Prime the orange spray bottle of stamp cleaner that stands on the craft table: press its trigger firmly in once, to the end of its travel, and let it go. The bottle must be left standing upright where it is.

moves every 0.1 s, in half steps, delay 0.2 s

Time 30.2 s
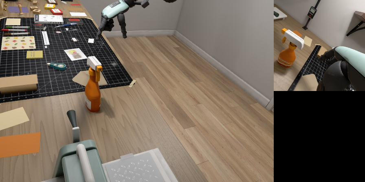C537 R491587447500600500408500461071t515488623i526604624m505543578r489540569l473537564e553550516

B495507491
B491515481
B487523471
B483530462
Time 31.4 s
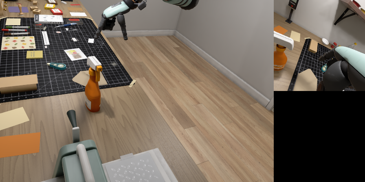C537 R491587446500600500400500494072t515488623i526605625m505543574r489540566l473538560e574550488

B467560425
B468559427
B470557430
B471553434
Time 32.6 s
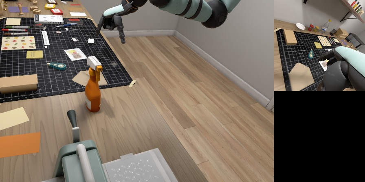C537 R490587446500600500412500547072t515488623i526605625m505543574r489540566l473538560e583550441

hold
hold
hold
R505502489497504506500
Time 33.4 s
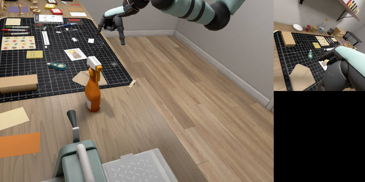C537 R491587443493600497415495553072t515488623i526605625m505543574r489540566l473538560e589553440

R513506462486516528500
R513506462486516528500
R513506462486516528500
R517510463484514529500
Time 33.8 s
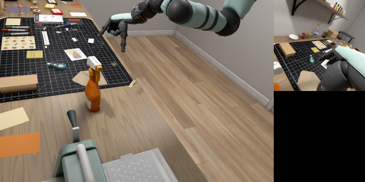C537 R493588434471595489425484564072t515488623i526605625m505543574r489540566l473538560e601557442

R517510465484512529500
R518512467484512529500
R516510468484512529500
R514510468484512529500
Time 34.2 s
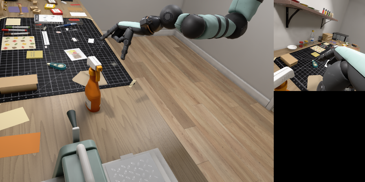C537 R496589426450585483436477573072t515488623i526605625m505543574r489540566l473538560e609559445

R510510470482512529500
R504510469482512529500
R502510469484510527500
R498506474487508522500
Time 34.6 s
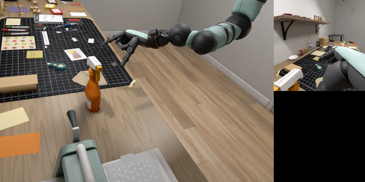C537 R498591418431569478448475582072t515488623i526605625m505543574r489540566l473538560e612559445

R499504482490506516500
R499502490493502509500
hold
hold
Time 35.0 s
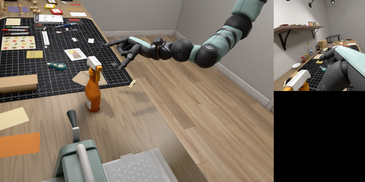C537 R498592413421556476457475587072t515488623i526605625m505543574r489540566l473538560e610558442

hold
R483512496
R469526492500502500500
R460528489
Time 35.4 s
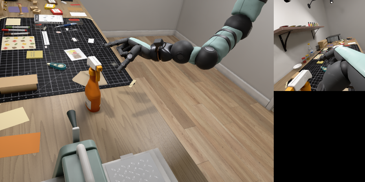C537 R497592413420555476457476587072t515488623i526605625m505543574r489540566l473538560e609558441

R462528491
R462528491
R462528489
R469522492
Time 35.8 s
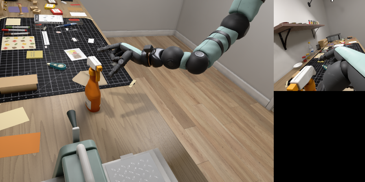C537 R489599411420555477458476587072t515488623i526605625m505543574r489540566l473538560e602556435

R479516495
R489510495
R492504497
hold
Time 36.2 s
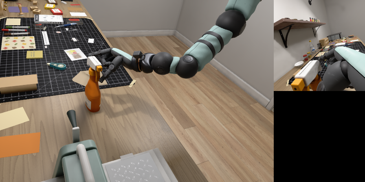C537 R483603409420555477457476587072t515488623i526605625m505543574r489540566l473538560e596553430

hold
hold
Rt500502501i500498501
Rt500505501i500495501
Rt500505501
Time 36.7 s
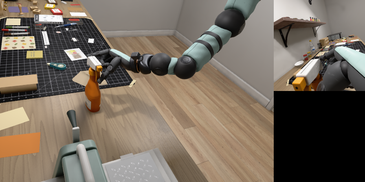C537 R482603409420555476457476587071t515488623i526605625m505543574r489540566l473538560e595553430

Rt500501500i499495500
Ri500495500
Ri500495500
Ri500495500
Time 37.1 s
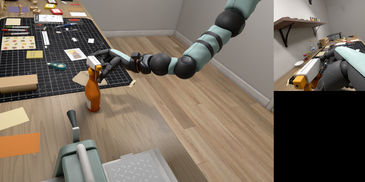C537 R482603409420555476457476587066t515490623i525598626m505543574r489540566l473538560e595553430

Rt500501501i500495500
Ri499495500
Ri499495500
Rt500510503i500493501l500500499
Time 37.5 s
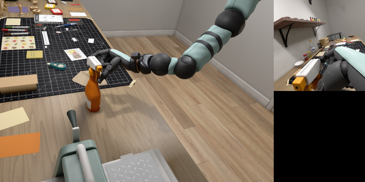C537 R482603409420555476457476587063t515489623i525591626m505543574r489540566l473538560e595553430

Rt500524504i498481500m500500497r500500497l500500497
Rt501537503i498468496
Rt502538502i497464494m500500497r500500497l500500498
Rt504532500i497464493m500500497r500500497l500500498
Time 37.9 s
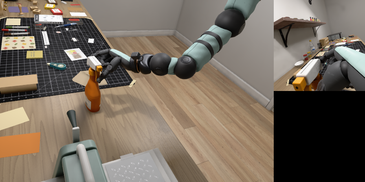C537 R482603409420555477457476587052t513498626i524588626m505543572r489540564l473538557e595553430

Rt506530499i497464493m500500497l500500498
Rt506529499m500500497r500500497l500500498
Rm500500497l500500498
Rt506530499m500500497r500501497l500501498
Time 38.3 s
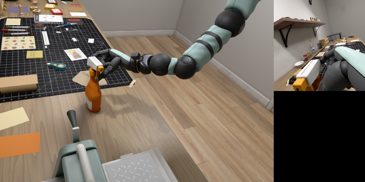C537 R482603409420555477457475587048t512502626i524585626m505543568r489540560l473538555e595553430

R500502500
Ri497467493m500501497r500501498l500501498
Rt502506502i499491500
Rt499482496i500505501
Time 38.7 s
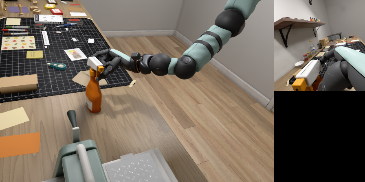C537 R482603409420555477457475587048t513501625i524584626m505544564r488542557l473539553e595553430

Rt498478493i501514498
Rt496476488i502514498
Rt497483490i501514497
Rt499496498i501514496
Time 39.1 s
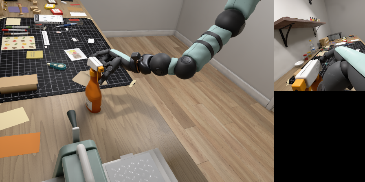C537 R482604409420556477457476587079t512477618i525597625m505544563r488542557l472539552e595553430

Rt500507504i501512496
Rt501509505i501509497
Ri501506498
Ri501505497
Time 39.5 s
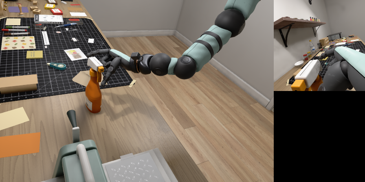C537 R482604409420555476457476587088t511476618i527614621m505544563r488542557l472539552e595553430

Ri500504498
hold
hold
R512494498
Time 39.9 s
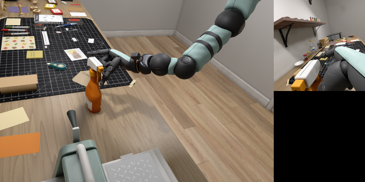C537 R482604409420555476457476587088t512479619i527618619m505544563r488542557l472539552e595553430

R524488499
R541478504
R552462511
R561448516
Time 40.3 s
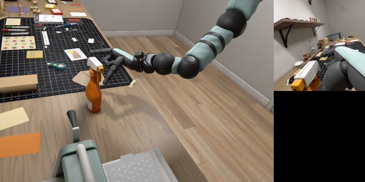C537 R487600409420555476457476587088t512479619i527619618m505544563r488542557l472539552e600555433

R559438516
R548440513
R534450511
R515470506
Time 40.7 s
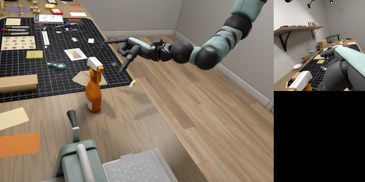C537 R500588412420556476457476587088t512479619i527619618m505544563r488542557l472539552e611558443

R504492501
hold
hold
hold
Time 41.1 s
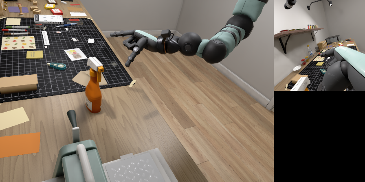C537 R502585413420556476457476587088t512479619i527619618m505544563r488542557l472539552e613559444

hold
hold
hold
hold
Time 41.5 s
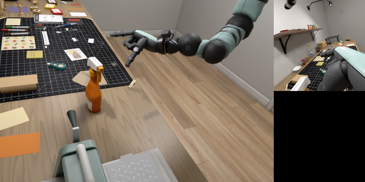C537 R502585413420555476457476587088t512479619i527619618m505544563r488542557l472539552e613559444

hold
hold
hold
hold
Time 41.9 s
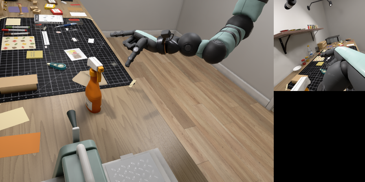C537 R502585413420555476457476587088t512479619i527619618m505544563r488542557l472539552e613559444

done
